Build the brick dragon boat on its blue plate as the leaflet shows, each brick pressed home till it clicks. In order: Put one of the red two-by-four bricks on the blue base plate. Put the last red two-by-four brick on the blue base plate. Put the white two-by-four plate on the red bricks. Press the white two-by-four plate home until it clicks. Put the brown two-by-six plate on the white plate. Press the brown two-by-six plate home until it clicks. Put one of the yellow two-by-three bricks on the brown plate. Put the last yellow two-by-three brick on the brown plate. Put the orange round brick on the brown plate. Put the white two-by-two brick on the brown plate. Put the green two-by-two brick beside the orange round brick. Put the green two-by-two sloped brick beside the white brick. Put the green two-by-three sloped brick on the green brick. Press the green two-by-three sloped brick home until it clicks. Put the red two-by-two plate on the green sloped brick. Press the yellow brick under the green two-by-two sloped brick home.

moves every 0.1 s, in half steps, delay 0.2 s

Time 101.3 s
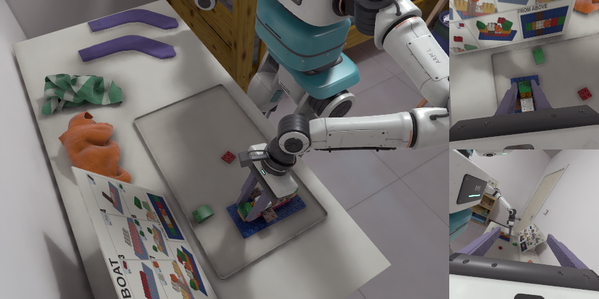C555 R468606474528507404412462471128e484667541 L512689336474596486453500589038e602610342

L498484499515500471500
L498484499512500475500
L499490502508502484500
hold
hold
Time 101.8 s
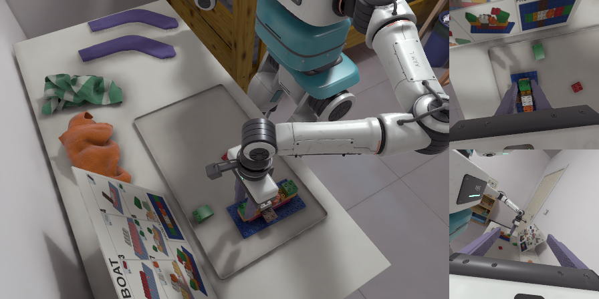C555 R467606474528507404412463471128e484667541 L512685336499600499454500589038e587611340

L500500500500500500471
hold
hold
hold
hold
hold
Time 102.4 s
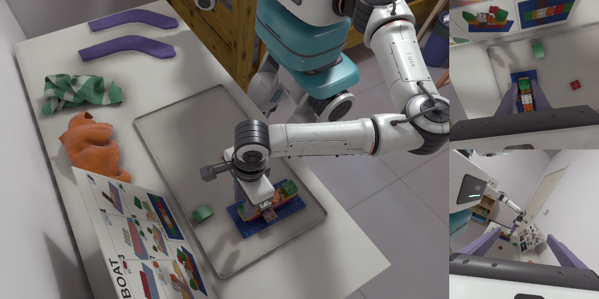C555 R468606474528507404412462471128e484667541 L512685336500600500454500589019e586611340

L500502500
L500508500
L500512500
L500518500
L500520500
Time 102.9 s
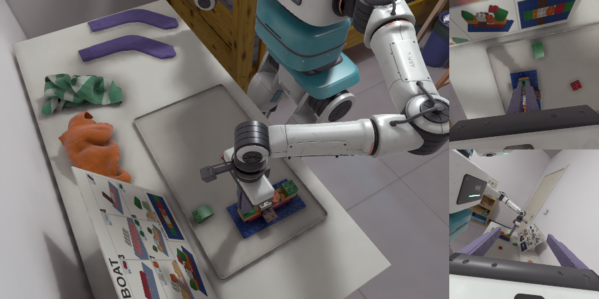C555 R468606474528507404412462471128e484667541 L512686336500600500454500589007e586612340

L503524499
L503530499
hold
hold
L506530502
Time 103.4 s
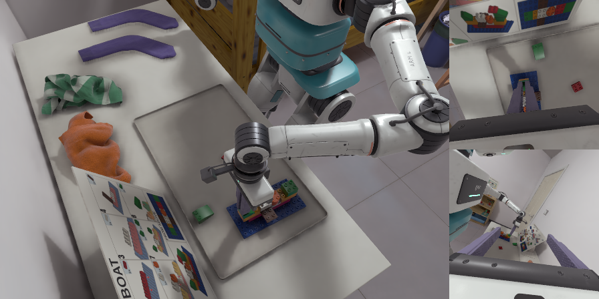C555 R468606475528507404412462472128e485667541 L511687335499600499454500589007e586612340

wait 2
L504522501
L503512502
L502502501
L502492501500498500500
L492484502498498503500
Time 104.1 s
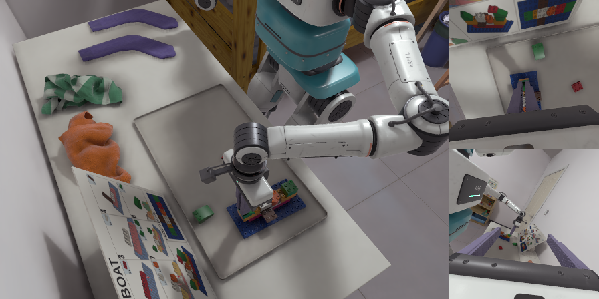C555 R468606474528507404412463471128e484667541 L511687335500600500454500589007e586612340

L476482500494496508539
L454492503490492515500
L436502505487490520500
L422514508483488525500
L415522508484486528500
